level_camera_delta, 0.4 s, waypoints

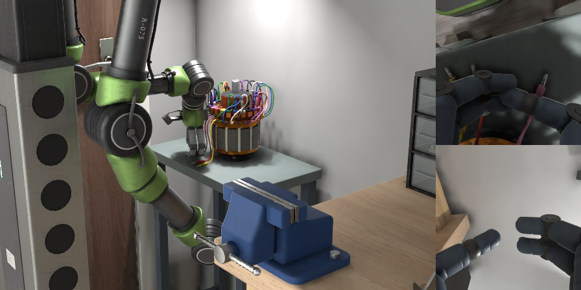R 192 673 1459, 77 0 64, -64 -1 77, 14, tips 0 -16 130, 12 15 131, -12 15 131. L -70 666 1882, 3 99 -13, -26 14 96, 0, tips 0 1 125, 12 -1 129, -12 -1 128. Base. Camera 672, 0 32 95, 100 1 0

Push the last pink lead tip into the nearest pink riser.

R500500500t500500500i500500500m500501500 L499502501500500500500t500508503i500492501m500492502 B500500500
